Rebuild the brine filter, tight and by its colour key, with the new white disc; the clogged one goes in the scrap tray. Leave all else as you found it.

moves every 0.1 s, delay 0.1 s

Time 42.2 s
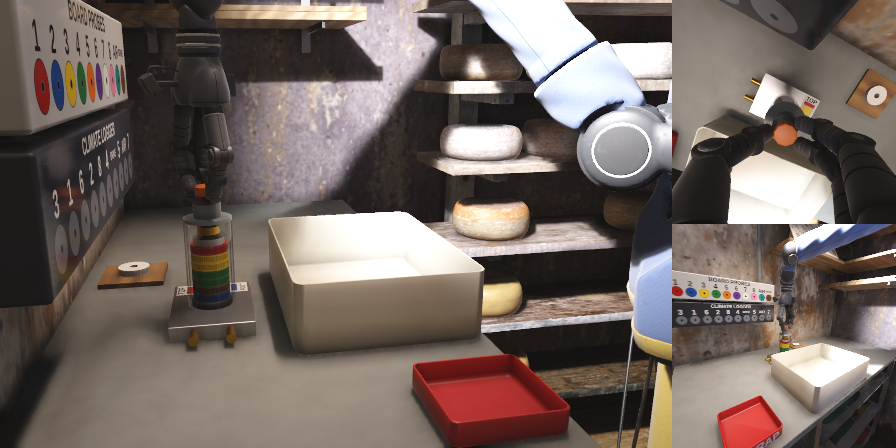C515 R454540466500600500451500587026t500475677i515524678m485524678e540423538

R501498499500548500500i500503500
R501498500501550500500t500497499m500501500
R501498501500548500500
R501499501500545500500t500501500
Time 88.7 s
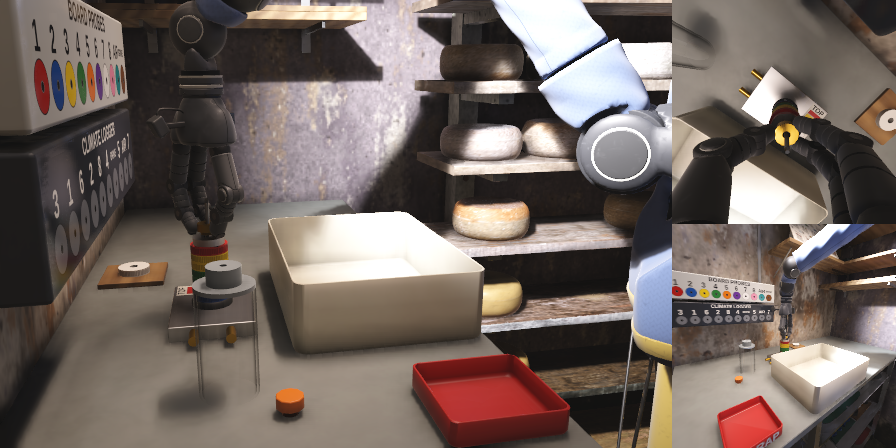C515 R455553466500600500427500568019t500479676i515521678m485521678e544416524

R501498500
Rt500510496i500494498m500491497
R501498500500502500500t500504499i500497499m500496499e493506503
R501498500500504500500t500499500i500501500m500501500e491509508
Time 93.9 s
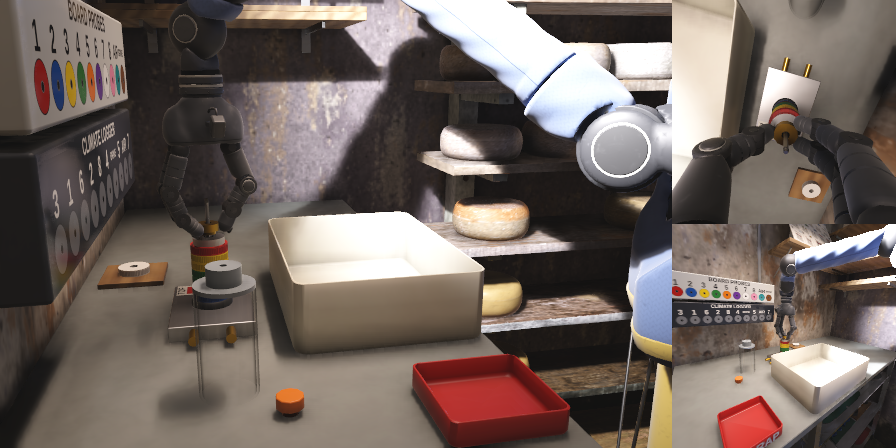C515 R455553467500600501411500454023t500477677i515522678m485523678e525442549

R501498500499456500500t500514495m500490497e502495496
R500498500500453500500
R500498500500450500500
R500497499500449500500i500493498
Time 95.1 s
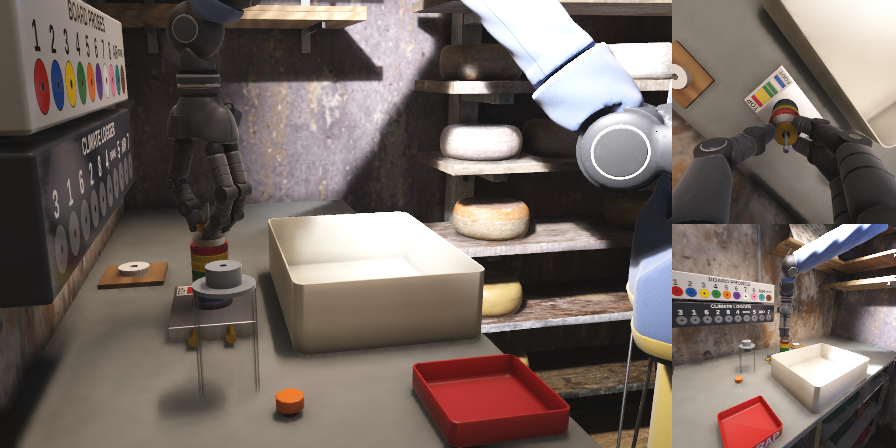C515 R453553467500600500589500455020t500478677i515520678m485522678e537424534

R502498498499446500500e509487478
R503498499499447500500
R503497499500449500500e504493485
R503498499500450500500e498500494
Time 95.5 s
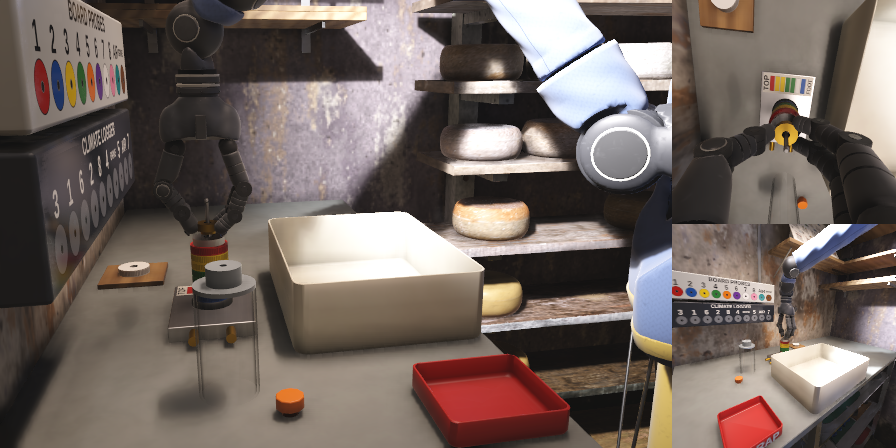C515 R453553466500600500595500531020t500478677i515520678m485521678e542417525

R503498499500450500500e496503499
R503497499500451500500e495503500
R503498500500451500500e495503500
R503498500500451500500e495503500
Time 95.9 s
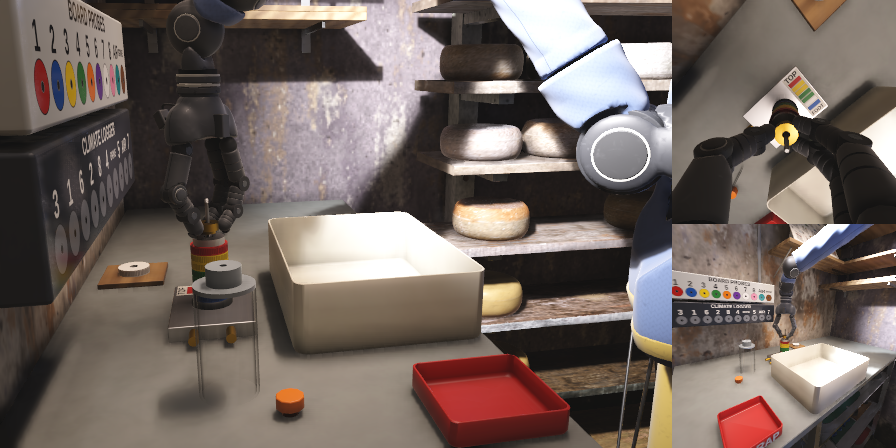C515 R454553466500600500550500587020t500478677i515520678m485522678e543416523

R503498500500451500500e495504500
R503498500500451499500e495504500
R503498501500451499500e495504500
R503498501500451500500e495503501
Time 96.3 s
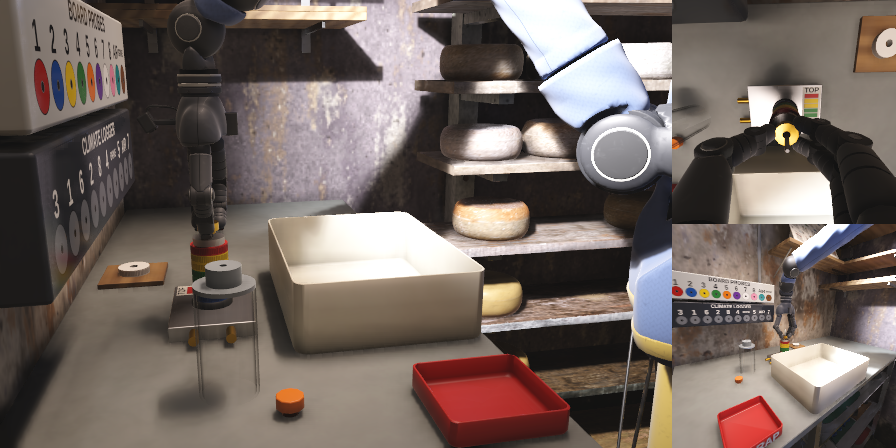C515 R454553466500600500481500598020t500479677i515521678m485522678e543417524

R502498501500452500500e495503501
R502498501500467500500
hold
hold
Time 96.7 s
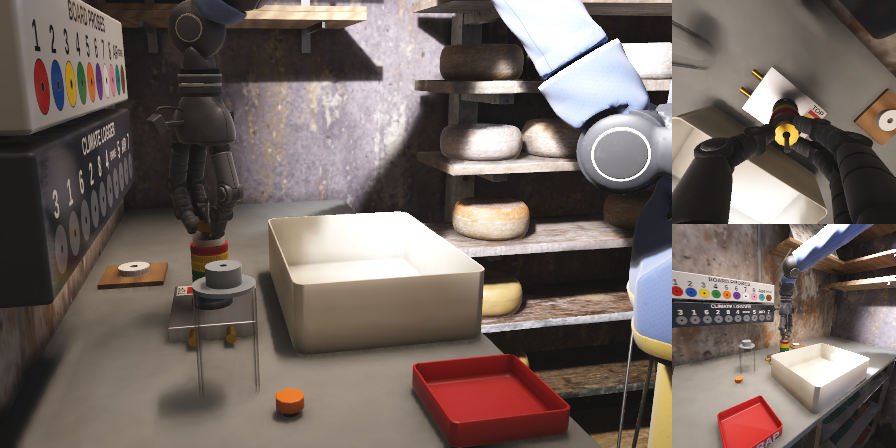C515 R455553466500600500426500568020t500479677i515520678m485522678e543416524

R501498501500500500500
hold
Rt500511496i500494498m500491497
R501498500500502500500t500504499i500497499m500496499e492507505
R501498500500504500500t500499500i500501500m500501500e489510510
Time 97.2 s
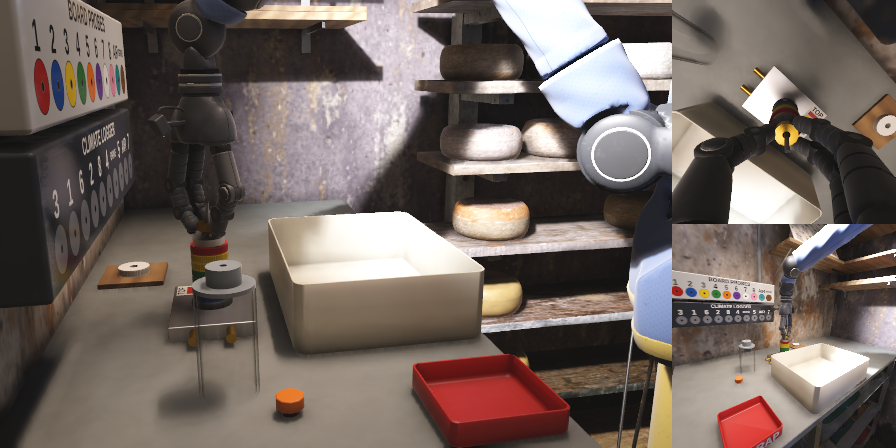C515 R455553466500600500425500566020t500479677i515521678m485522678e544416523

R501498500500509500500t500498500i500502500m500502500e486514516
R502498500500515500500t500497500i500504500m500503500e483519522
R502499500500526500500t500496500i500504500m500504500e478525527
R501499500500537500500t500494500i500506500m500504500
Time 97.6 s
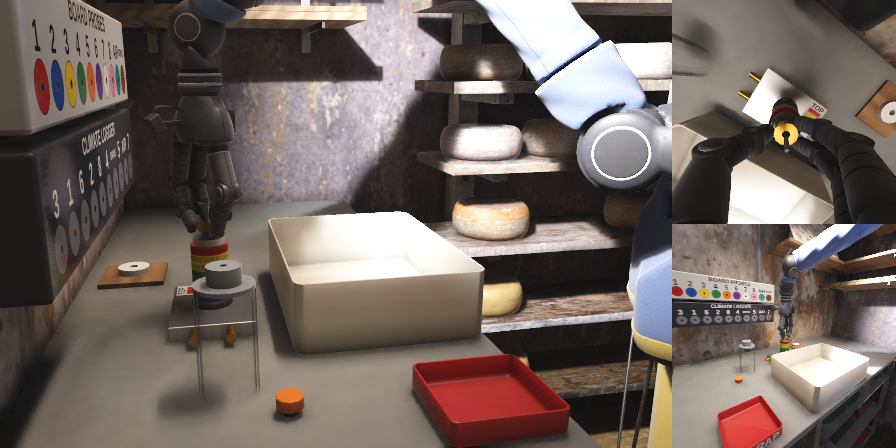C515 R454553466500600500438500578026t500476677i515523678m485525678e540421531

R501498500500543500500
R502498499501547500500t500498499i500502500m500501500
R501498499501550501500
R500499500500552501500
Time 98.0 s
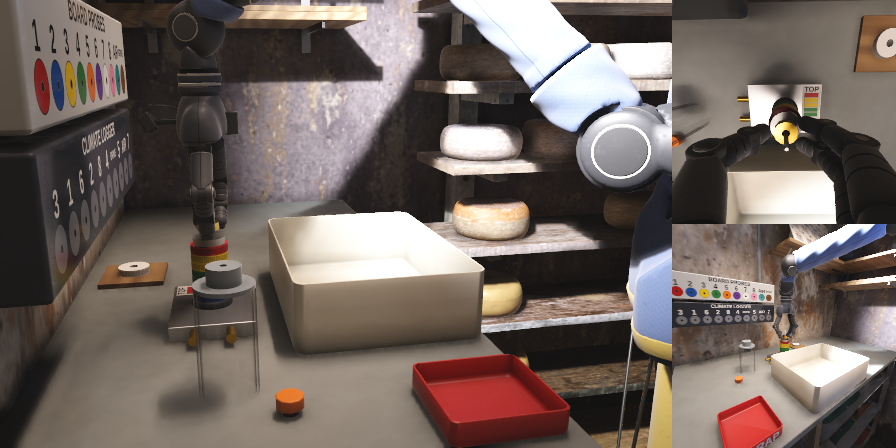C515 R454553466501600500498500600034t500471677i515528678m485528678e534429539

R500498501500552500500
R501498501500551500500
R501499500500551500500
R501499500500550500500e489515507
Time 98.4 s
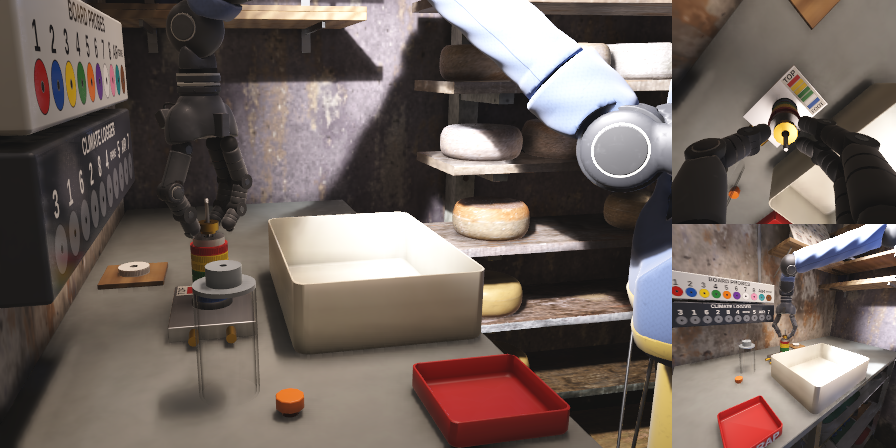C515 R454553466500600500567500574034t500471676i515528678m485528678e529436545

R501498501500547500500
R502498501501544501500
R502499501501546500500e490513505
R502499501500550500500
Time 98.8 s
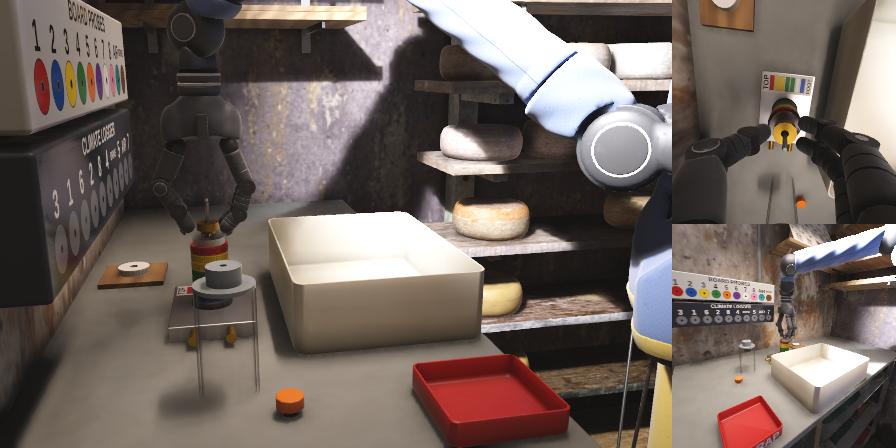C515 R454553466500600500599500515034t500471676i515528678m485528678e525441549

R501498501500551500500
R502499501500552500500
R502498501500551500500
R502498501500550500500
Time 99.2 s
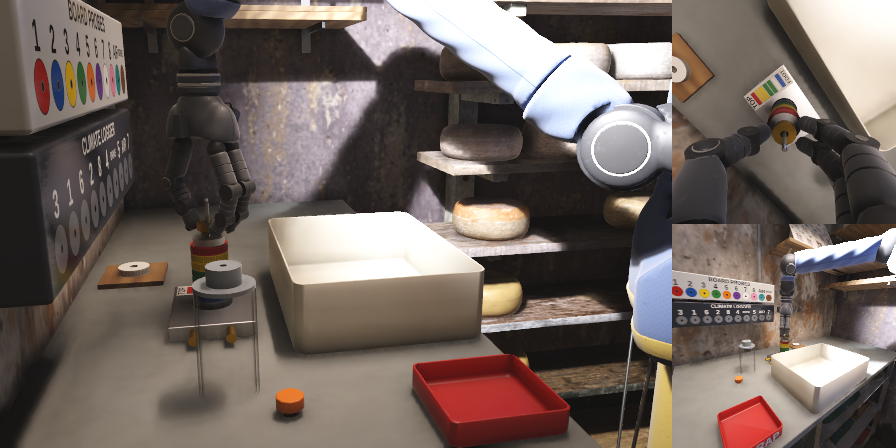C515 R454553467500600500582500443034t500471676i515528678m485528678e522448553

R502498500500549501500
R502499501501547500500e497502497
R502498501500546500500e502494494
R503497500500546500500
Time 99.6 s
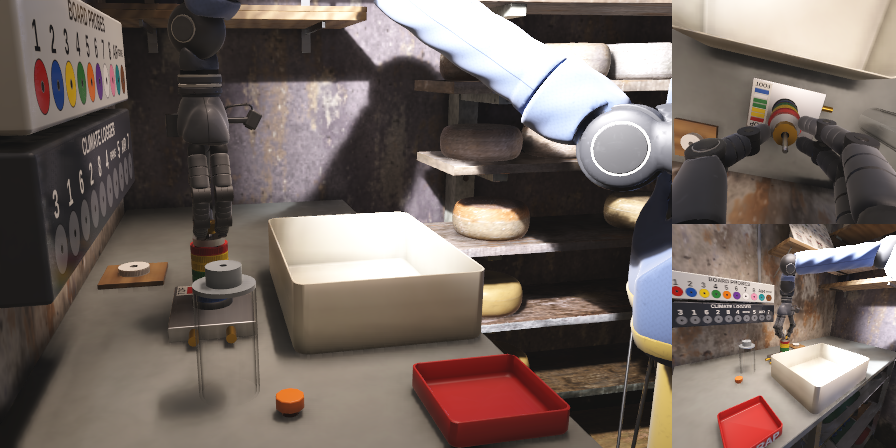C515 R454553467500600500526500403034t500471676i515528678m485528678e520452555

R503498500500545501500
R501499501500545500500e495506500
R501499500500545500500e498500498
R503498499500545500500e503493495
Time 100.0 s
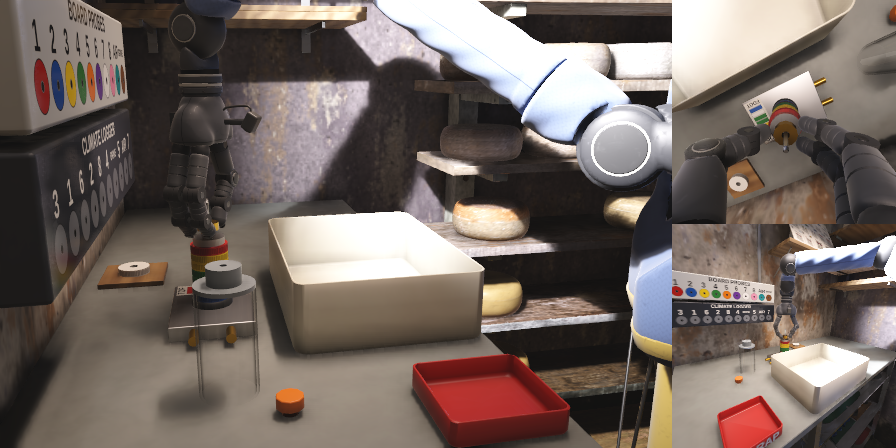C515 R454553467500600500460500408034t500471676i515528678m485528678e519452555

R503498499500546501500
R502497500500548501500e495508502
R501499500499549500500e494509502
R501499500500547500500e500497497
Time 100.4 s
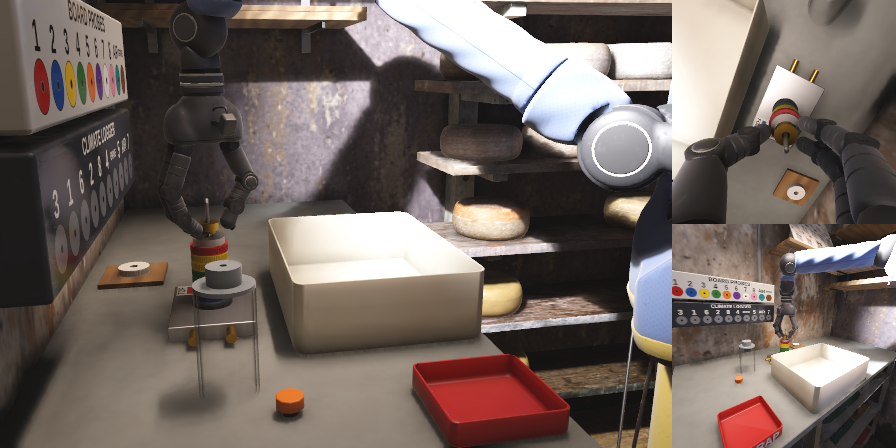C515 R455553467500600500411500454034t500471676i515528678m485528678e520452554

R502498500500543500500
R503497499500527501500e498502500
hold
R501498501500501500500
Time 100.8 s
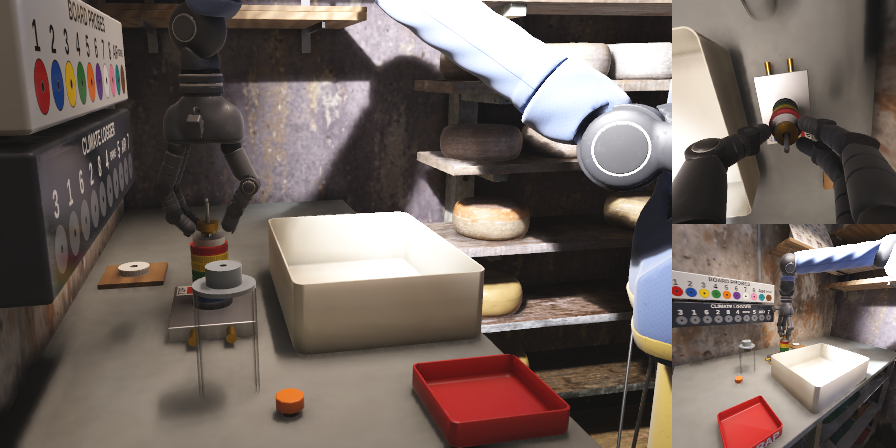C515 R455553466500600500400500503034t500471676i515528678m485528678e520452554

hold
Rt500504500i500496500m500495500
R502498500500499500500t500505500i500495500m500494500e500498498
R502498500500498500500i500495500m500494500e503494496
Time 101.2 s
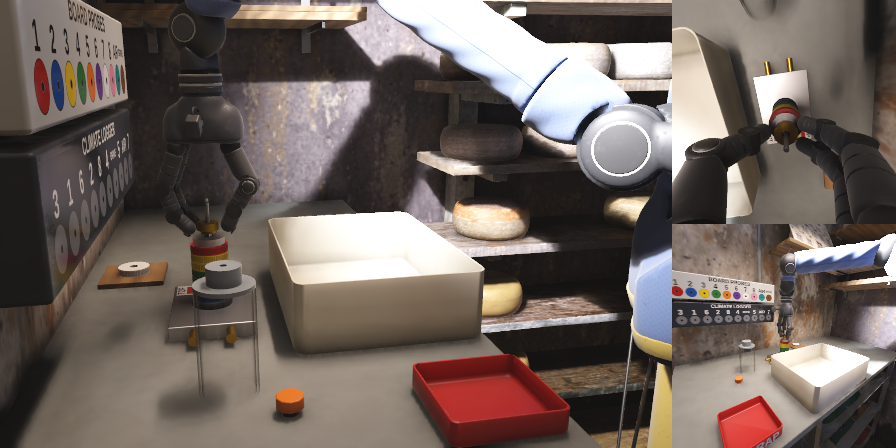C515 R455553467501600500400501502030t500473676i515526678m485526678e520451554

R502498500500496501500t500505500i500495500m500494499e503494496
R502498501500493500500t500504500i500495500m500499499
R501498500500488500500t500505500i500495500
R501499500500481500500t500502499i500498499m500496499
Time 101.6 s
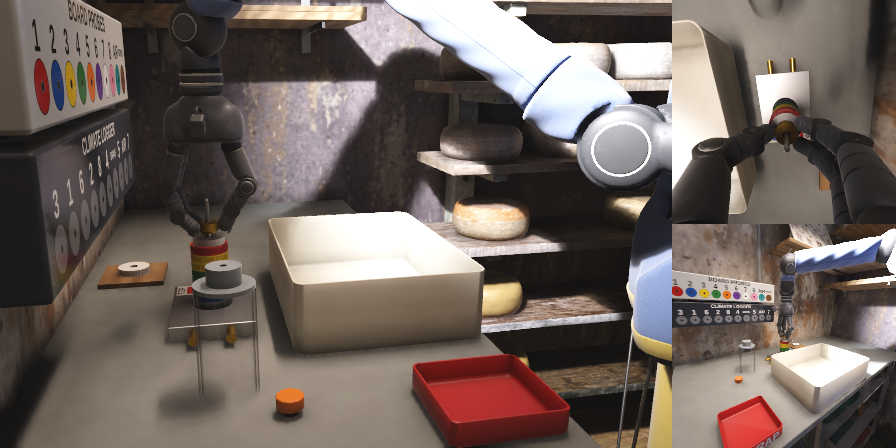C515 R455553467500600500400500494022t500477677i515522679m485523678e522448553

R502498501500468500500t500506497i500496498m500492498
R501498501500456500500t500508497i500495498m500491498
R501498501500450500500t500509497i500493498e507487492
R501498501500449500500t500510496m500491497
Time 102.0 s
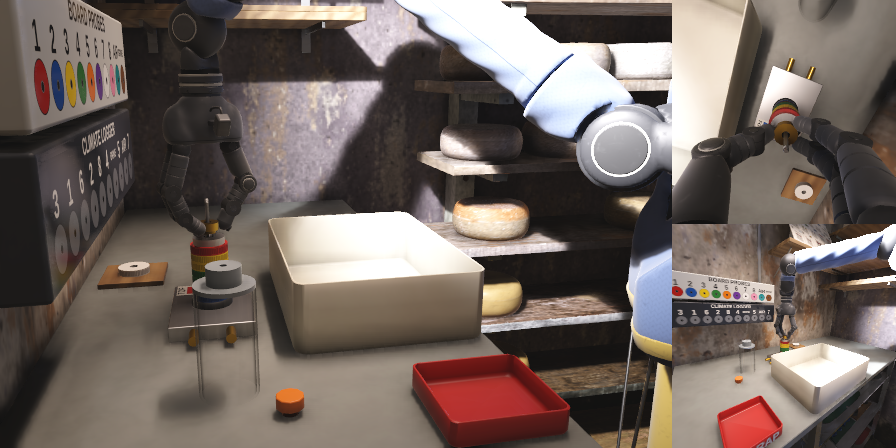C515 R454553467500600501416500446021t500478676i515520678m485522678e523445551

R501498501500449500500t500511496i500493497m500490497
R501498500500449499500e508486489
R501498500500448499500
R501497500500448500500i500494498
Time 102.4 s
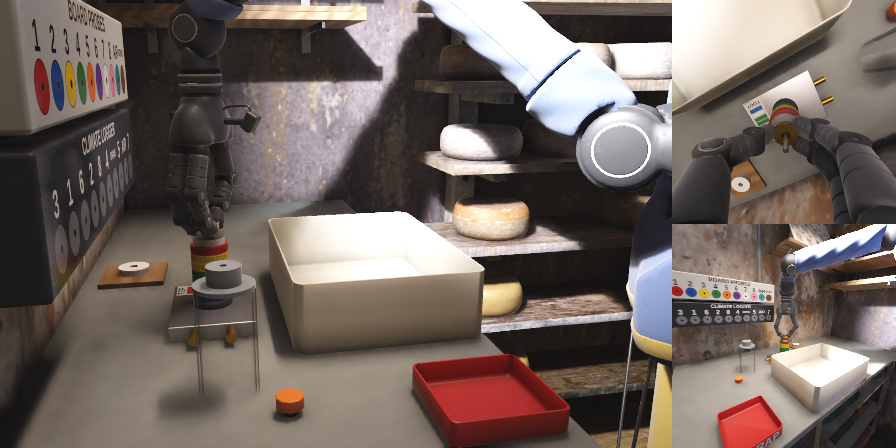C515 R454553467500600501475501403020t500478676i515520677m485521678e528438547

R501498500499449500500e508486488
R501498500499449500500
R501498499500448500500
R501498499500448500500
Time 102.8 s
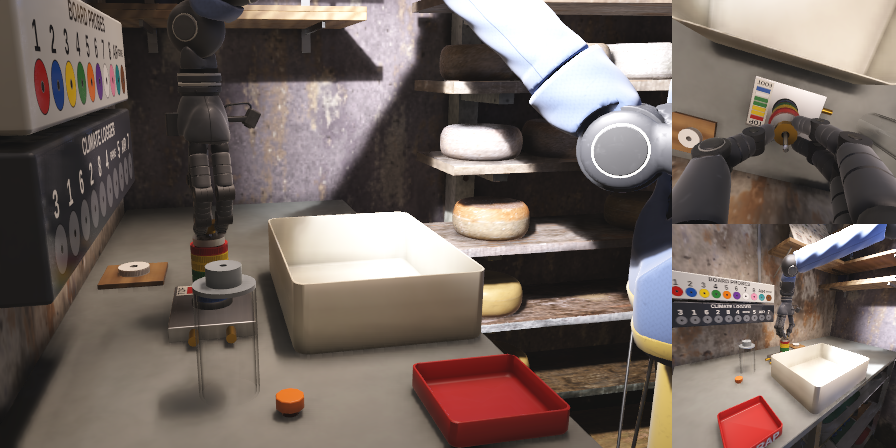C515 R454553467500600500548500412020t500478676i515519677m485521678e532431542

R501498499500449500500e509486482
R502498499500448500500
R502497499500447500500
R502498499500446500500
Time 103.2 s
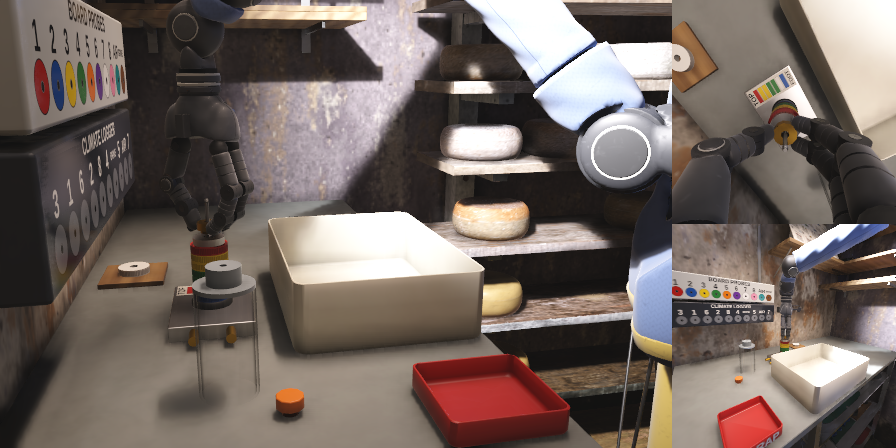C515 R454553467500600500595500469020t500477676i515519677m485520678e537424534

R502498499499446500500e509487478
R502498499500447500500
R502497499500449500500e503493485
R502498499500451500500e498500497
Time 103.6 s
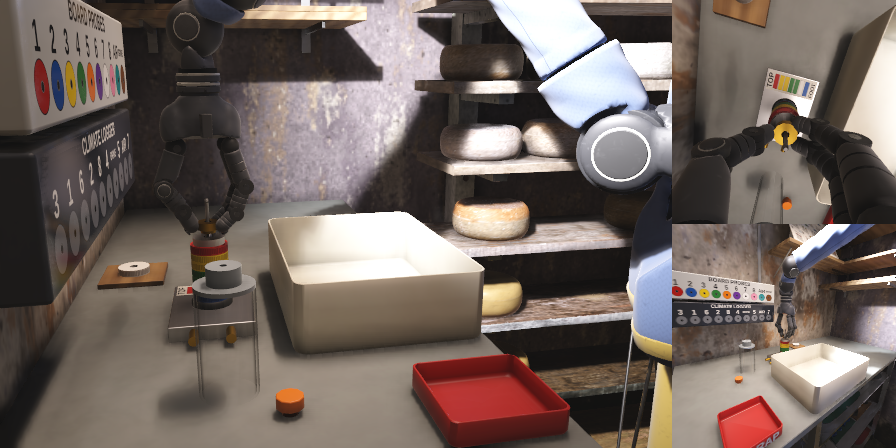C515 R454553466500600501589500545020t500477676i515519677m485520678e543417525

R502498500499451500500t500512496m500493498e496503502
R503498500500451500500e496504501
R503497500500451500500e495504501
R502497500500451500500e495503500
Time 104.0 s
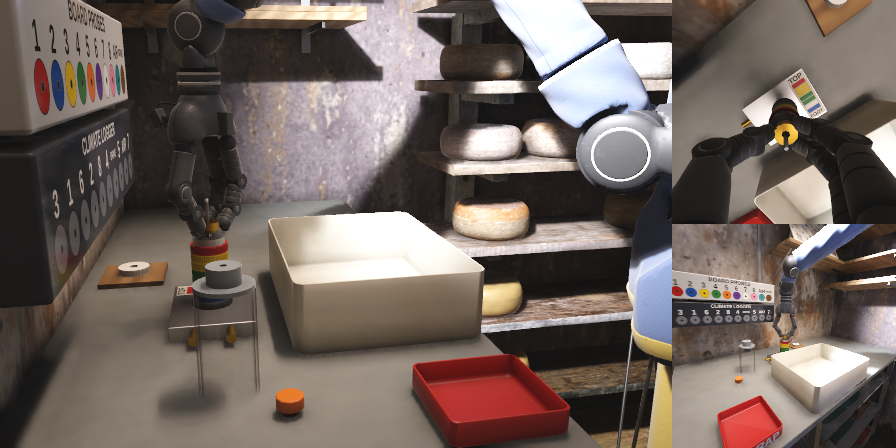C515 R454552466500600500537500593019t500478676i515520677m485521678e543416524

R502497500500451500500e495503500
R503497500500451500500e495503500
R502497500500451499500e495503500
R502497500500451500500e496503500
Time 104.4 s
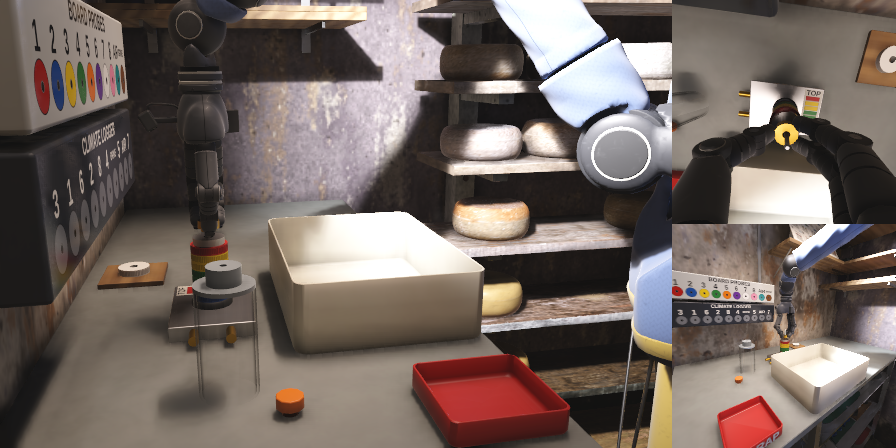C515 R455552466500600500467500594019t500479676i515520678m485521678e543416524

R502498501500456500500e496503500
R502497501500473500500
R501497500500490500500
hold
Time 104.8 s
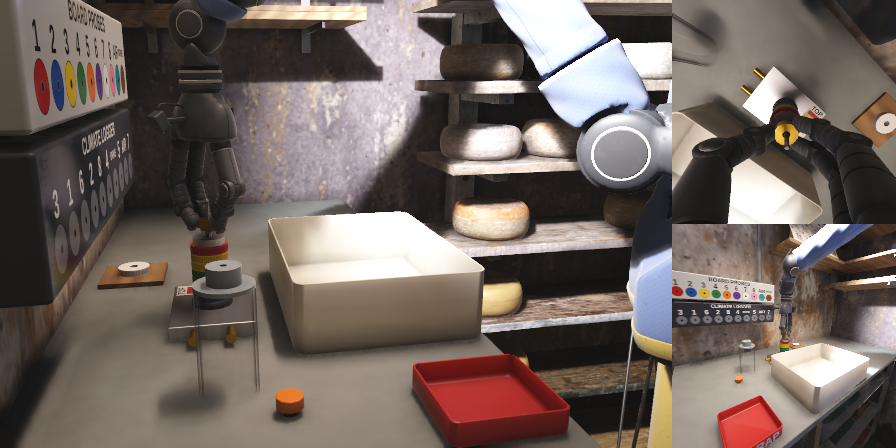C515 R455552466500600500425500566019t500479676i515520678m485521678e544416524

Rt500507498i500496499m500494498
R502497501e495505503
R502490501e494507509
R501480500t500507497e495507514
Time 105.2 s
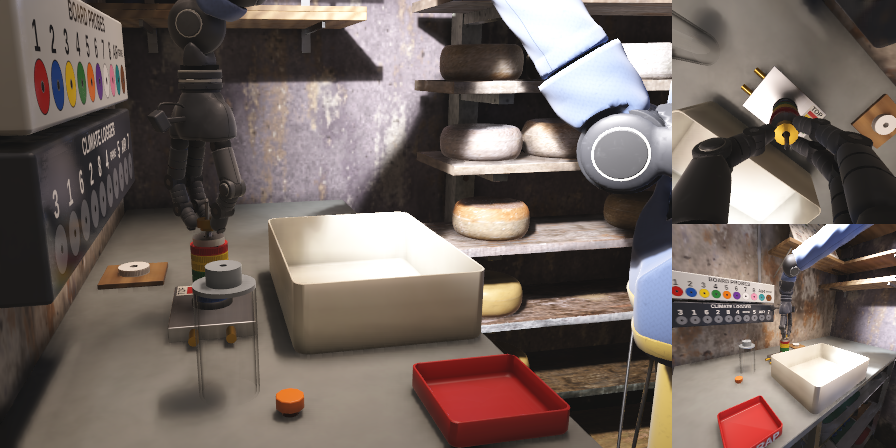C515 R455551466500600500425500566020t500478676i515520678m485521678e544416525

R501468500e496507516
R504463498500502500500t500508497e496507516
R509468492500506500500t500509496i500494498m500492497e493509514
R516479483501512500500t500510496e486514512
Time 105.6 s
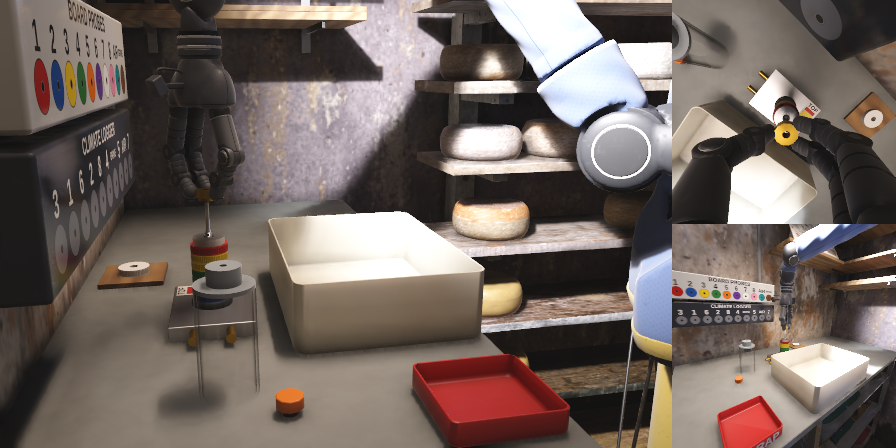C515 R455539465500600499426500568020t500478676i515520678m485521678e544418532

R525491471501521499500i500493498m500491497e474525515
R533498461500528499500e465532514
R538501456500531500500e470526504
R540503453500533500500
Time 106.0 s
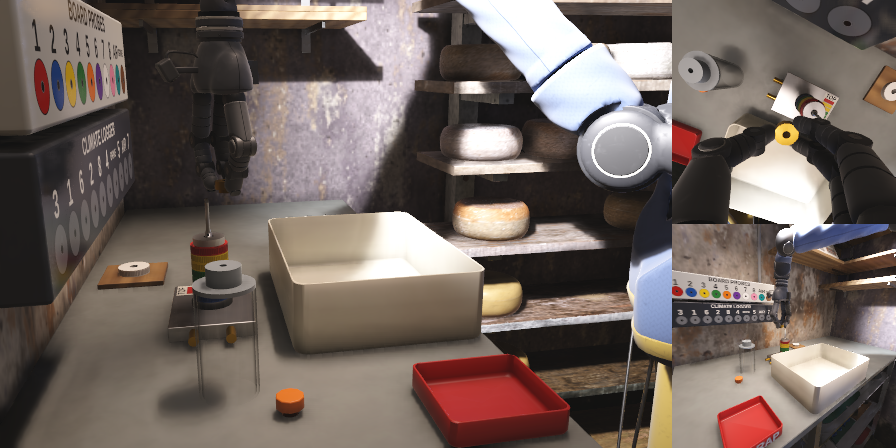C515 R466536452500600500452500588019t500479676i515520678m485521678e536427539

R542505452500534500500
R541508453500534500500
R540509454499534499500
R539511455499534499500e478513477
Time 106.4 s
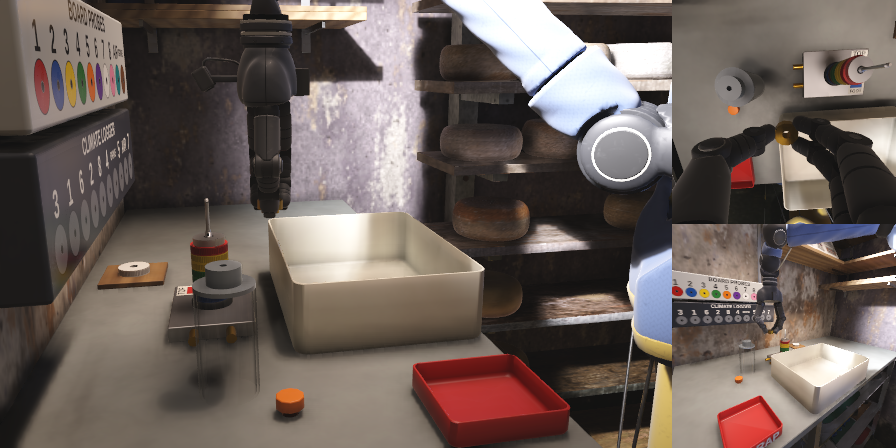C515 R482539432499600501499499600019t500479676i515520678m485521678e529430533

R537517458499534500500e474518477
R533524462499534500500
R526537470498535499500
R520549477498535499500
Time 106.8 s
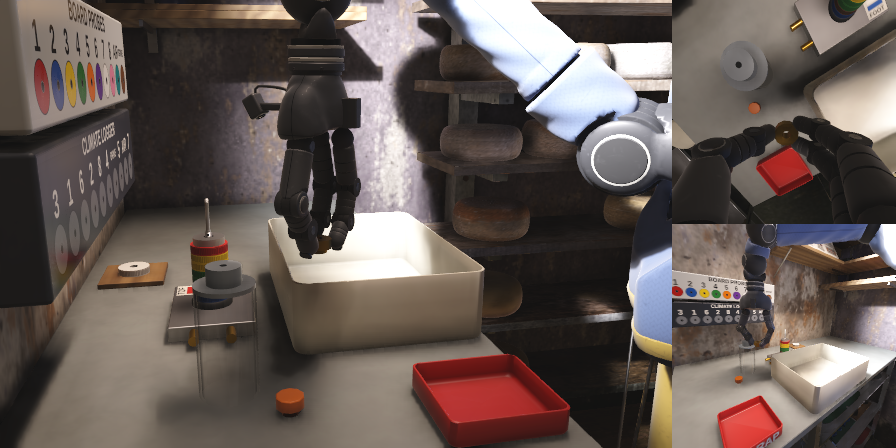C515 R496548415499600501548499588019t500479676i515520678m485521678e520435522

R516556483499534500500
R513557486499531500500
R510555490499523500500
R507550495499514500500e477529487
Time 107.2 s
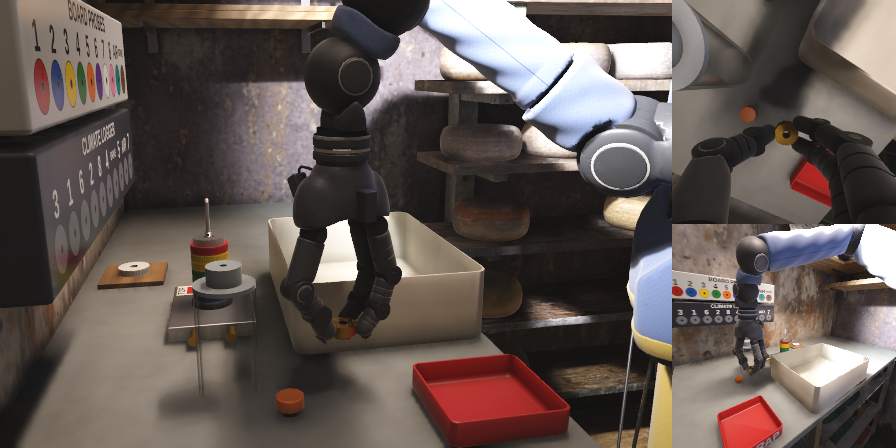C515 R502571408500600501582500557019t500479676i515520678m485521678e510444511

R504537498499507500500
R502523500
R501510501
hold
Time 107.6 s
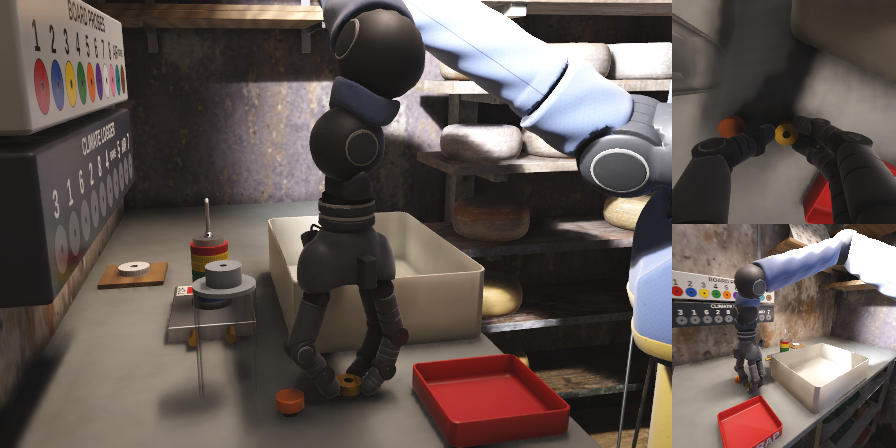C515 R503586407500600501587500549019t500479676i515520678m485521678e504453506

Rt500506498i500495498m500494498
hold
Rt500505499i500497499m500495499
Rt500502500i500499500m500498500
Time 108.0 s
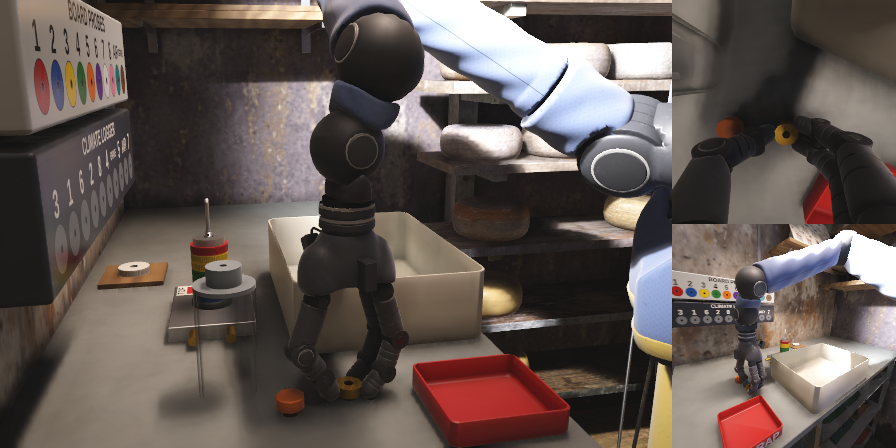C515 R503586407500600500587500549020t500478676i515520678m485521678e503453507

Rt500500499i500501500m500501500
Rt500499499i500502500m500502500
R502499500t500497499i500504500m500504500
Rt500496500i500504500m500505500
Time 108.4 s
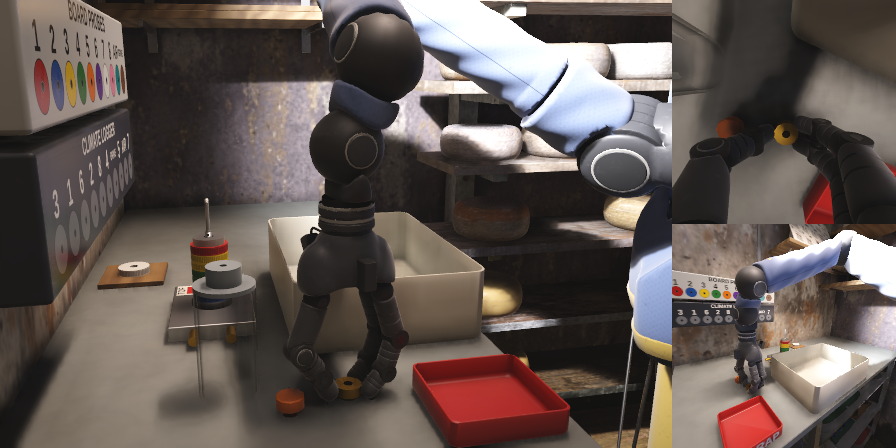C515 R503586407500600500587500549023t500476676i515522678m485522678e503453507

Rt500487501i500513500m500515500
Rt500480501i500519500m500525499
Ri500518500m500527498
Rt500489500m500522498
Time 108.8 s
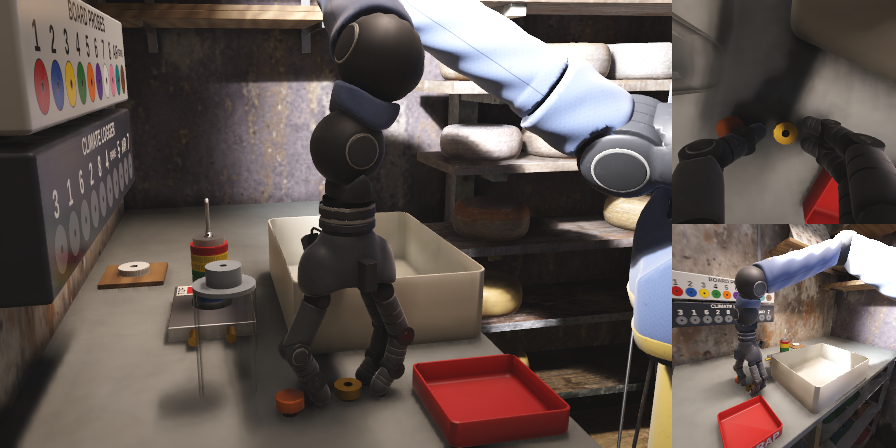C515 R503586407500600500587500549054t500461677i515536678m485539678e503453507

Rm500506500
Ri500503500m500496501
Rm500492501
Ri500501500
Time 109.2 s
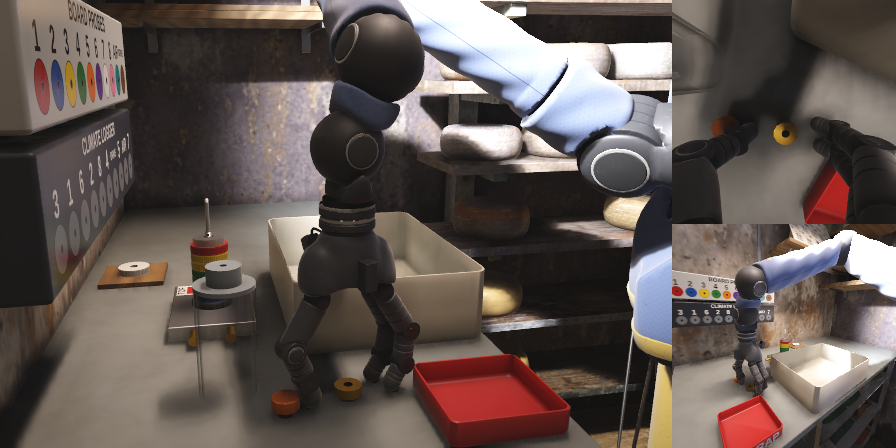C515 R503586407500600500587500549069t500455677i515544678m485549678e503453507

R501497500
R501491500
R501483501
R501470501499501500500
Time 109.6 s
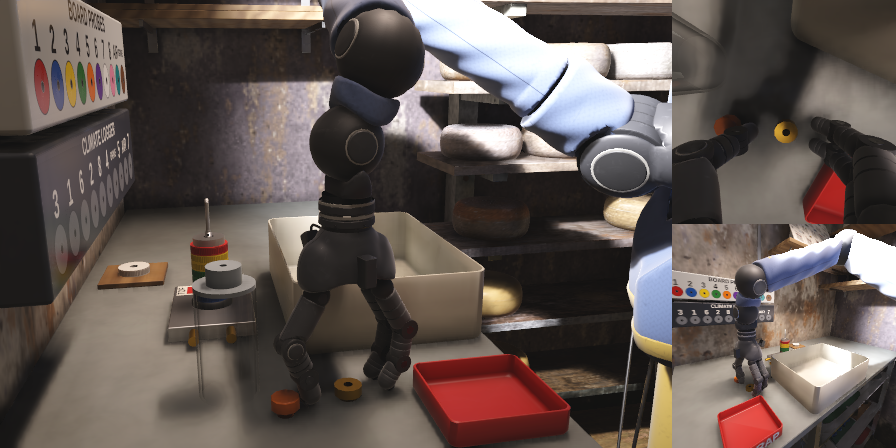C515 R503584407500600500587500549068t500455677i515544678m485545678e504453507

R500459503499505500500
R496449507498515499500
R492445511497524499500
R489445515496529499500
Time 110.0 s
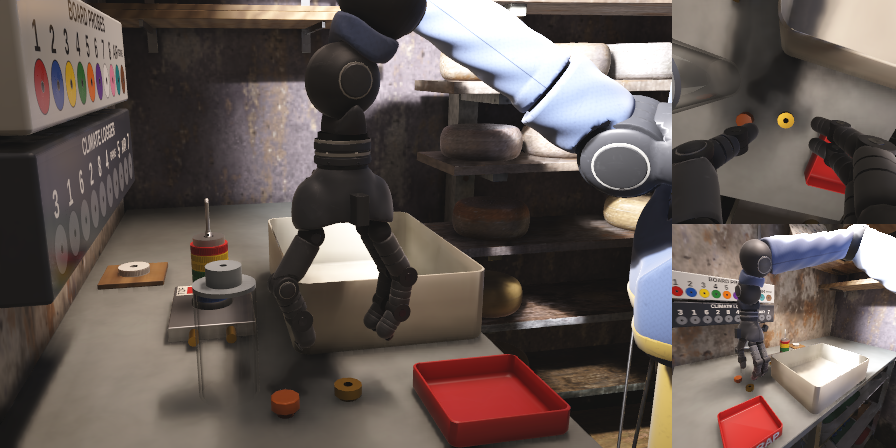C515 R502566409501600497593501536068t500455677i515545678m485545678e508448515

R488446517496531499500e507502536
R484452522496533499500e505508538
R479460528496534500500e504512539
R473472537496534501500e502519542
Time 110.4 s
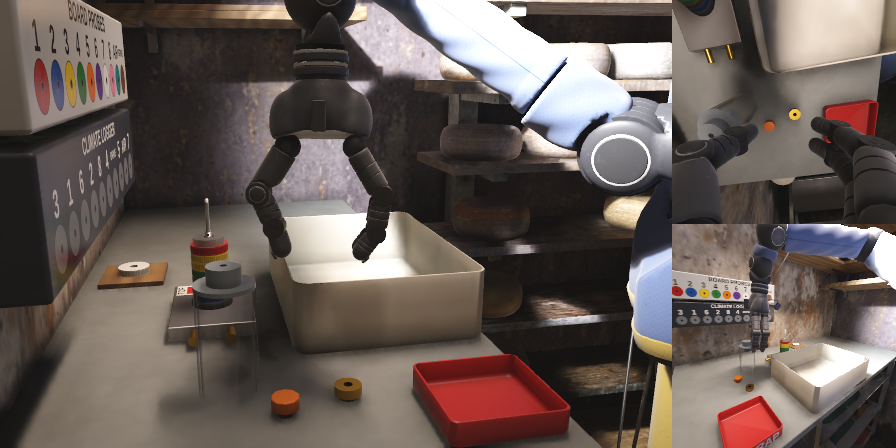C515 R495545417499600490600500490068t500455677i515545678m485545678e512448532

R468482542496533502500e499525543
R466488544497532502500e498528540
R465489545497532503500e501525536
R466491544498532503500e509513532
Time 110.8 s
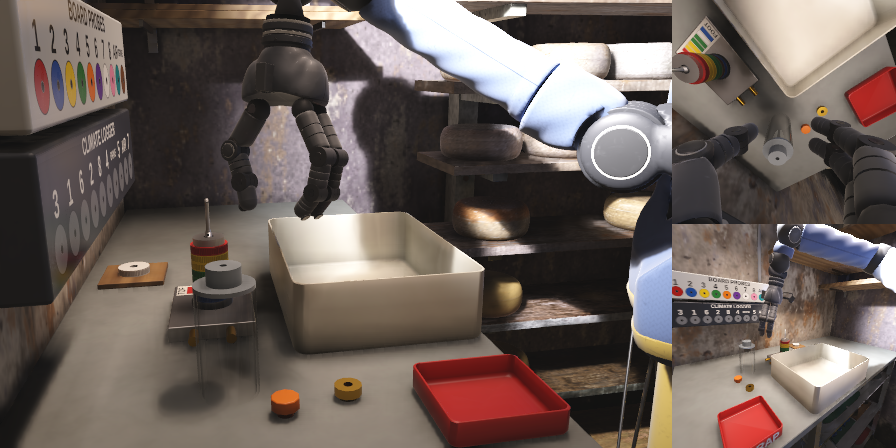C515 R481538434492599485584499446068t500454677i515545678m485545678e513458550

R467491544498531504500e521493528
R467493544499531505500e531476523
R466495544499531505500e537466517
R468498542499529505500e538461507
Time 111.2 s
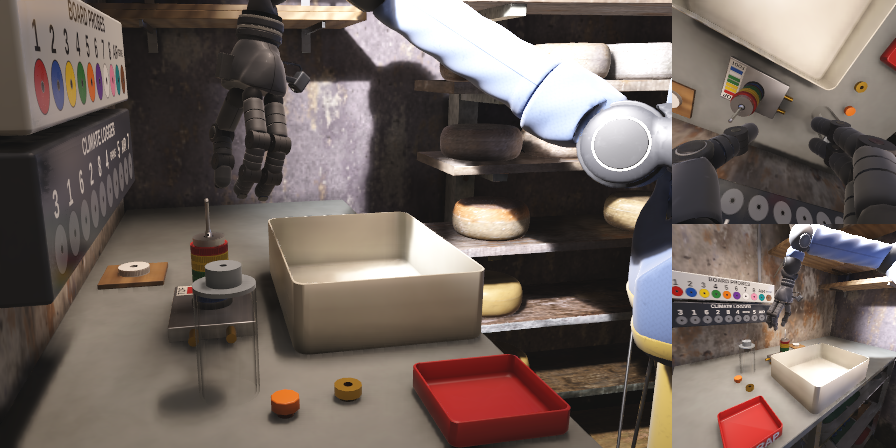C515 R467535452482597488552499414068t500454677i515545678m485545678e521457563

R471499537500526505500e536460500
R479499528500520504500e523474497
R487499518500512503500
R494499510500506502500
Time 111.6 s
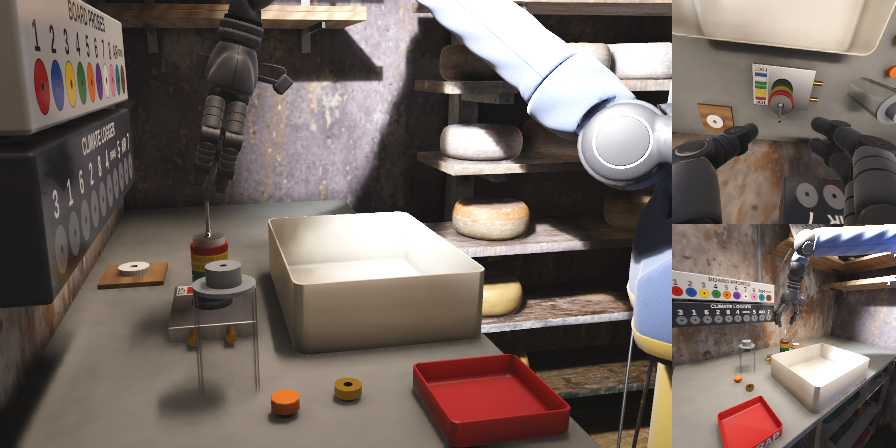C515 R456535466474596494521499402068t500454677i515545678m485545678e535442564

hold
R501498500
hold
R502500500
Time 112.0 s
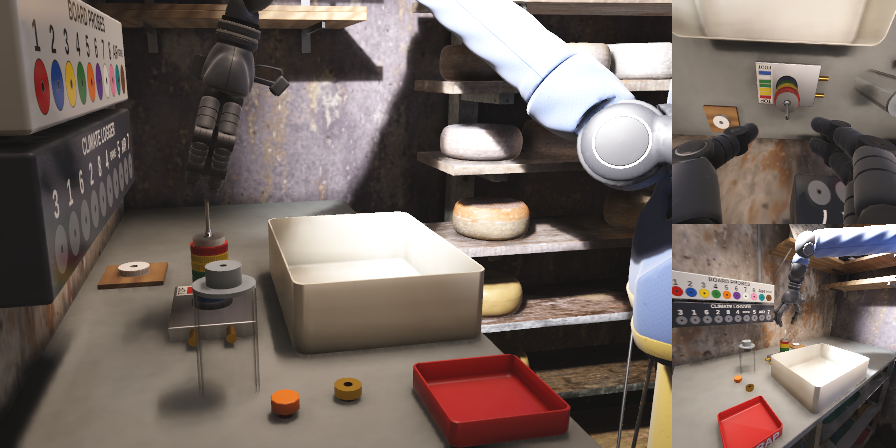C515 R454535468473596495518500402068t500454677i515545678m485545678e536442565

R502506500
R501514500
R501523500
R501531500
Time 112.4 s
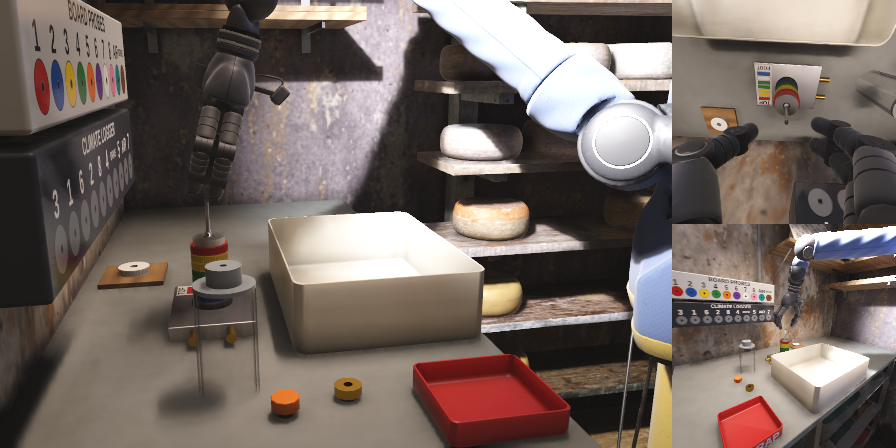C515 R454539467473596495518500402068t500454677i515545678m485545678e534443565

R502535500
R502535500
R502534500
R502534500
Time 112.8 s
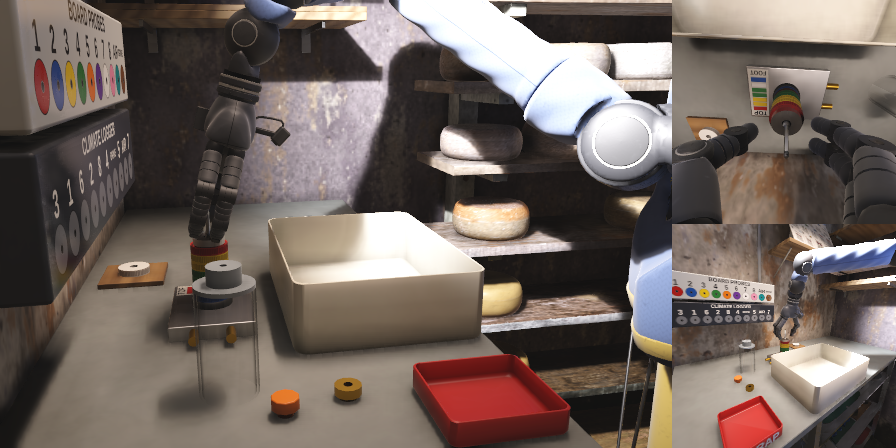C515 R454555467473596495518500402068t500454677i515545678m485545678e529451566

R502534500e486517500
R502533500
R502526500
R501518500
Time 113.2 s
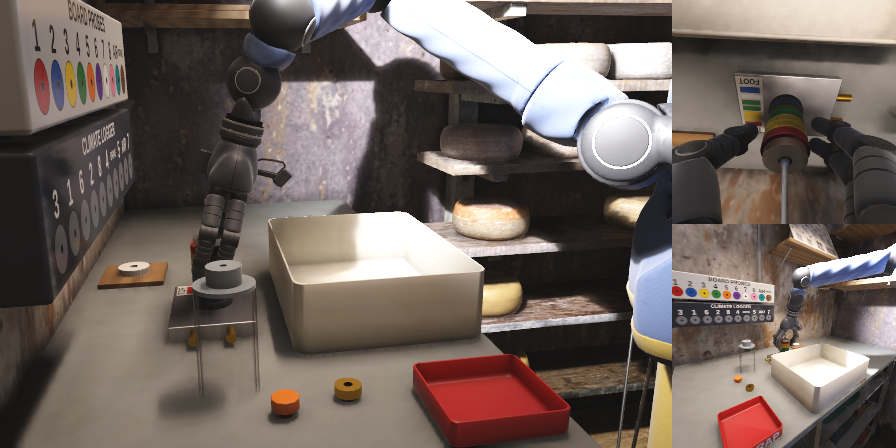C515 R454569467473596495518500402068t500454677i515545678m485545678e523457566

R501508500
hold
R502498500
hold
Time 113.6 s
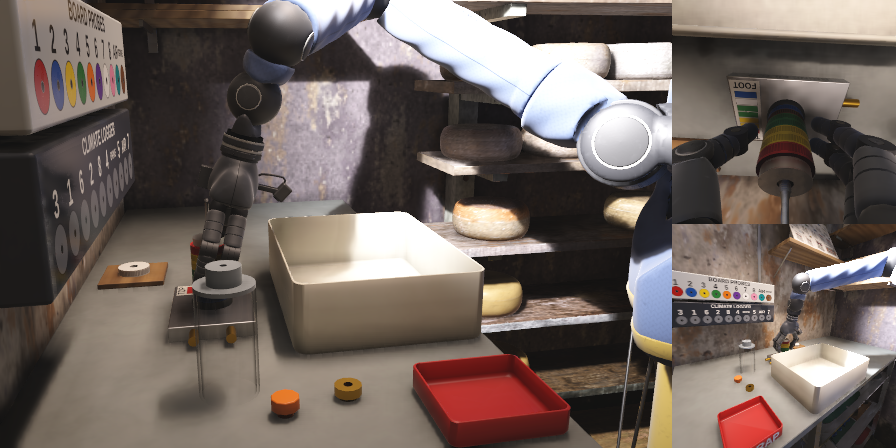C515 R454573467473596495518500402068t500454677i515545678m485545678e521460567

Rt500504500i500496500m500496500
Rt500505500i500495500m500495500
Rt500505500
Rt500505500i500495500m500495500
Rt500505500i500495500m500495500
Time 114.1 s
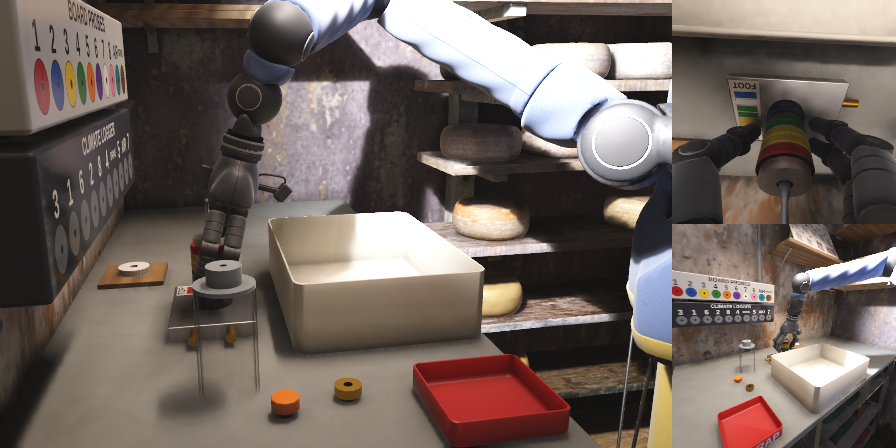C515 R454573467473596495518500402060t500459677i515541678m485541678e521460567

Rt500505500i500495500m500495500
Rt500505500i500495500m500495500
Rt500505500i500495500m500495500
Rt500501500i500495500m500495500
